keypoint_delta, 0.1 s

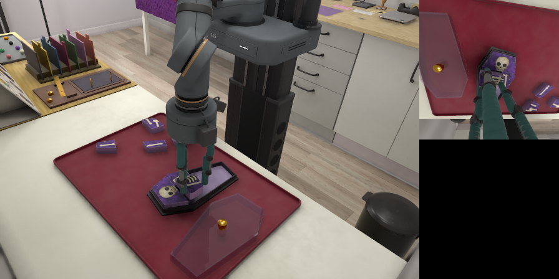R -23 519 545, 0 100 0, -100 0 -4, 48. Camera 585, 2 60 80, 100 -4 0

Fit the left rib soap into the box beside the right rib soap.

R499506499491499500509499501
